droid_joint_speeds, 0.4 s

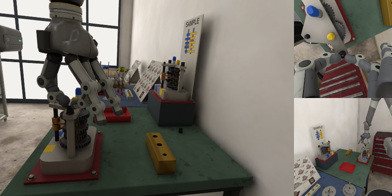R joints 33 26 -15 129 7 30 -27, 343 -301 172, 1 -1 -100, 76 -65 2, 8, tips 0 -17 158, 30 104 172, 0 14 161, -30 99 174. Torso joints 886. Base. Camera 356 -711 300, 37 89 -25, 93 -37 8

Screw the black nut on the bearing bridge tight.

[-0.25, 0.04, -0.27, -0.01, 0.23, 0.05, 0.85, 0.92, 0.000, -0.026, 0.011, 0.000, 0.013, -0.007, 0.000, 0.038, 0.019, 0.000, 0.020, -0.007, 0.000, 0.000, 0.000, 0.000]
